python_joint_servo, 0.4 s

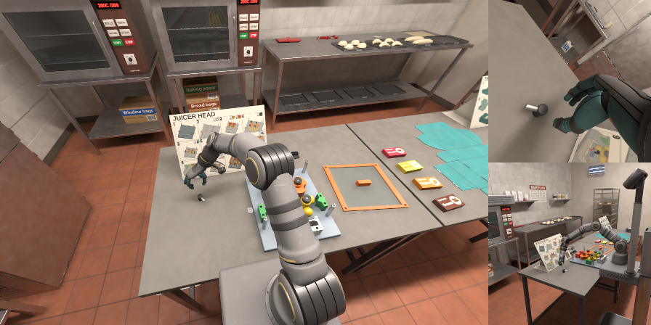R joints -8 48 12 76 34 56 -102, 508 237 83, 1 0 -100, -14 99 0, 34, tips 12 16 105, 18 62 105, 4 62 105. Torso joints 590. Base. Head -12 47. Camera 18 143 712, 67 -14 -73, -20 -98 0
arm.servo_j([-0.134, 0.836, 0.209, 1.328, 0.597, 0.981, -1.782])
arm.gripper.move(0.034)
arm.move_thumb(0.012, 0.016, 0.105)
arm.move_index(0.018, 0.062, 0.105)
arm.move_middle(0.004, 0.062, 0.105)
torso.move(0.590)
base.move(0.000, 0.000, 0.000)
head.move(-0.202, 0.819)

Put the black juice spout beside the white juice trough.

arm.servo_j([-0.152, 0.968, 0.240, 1.151, 0.470, 1.206, -1.973])
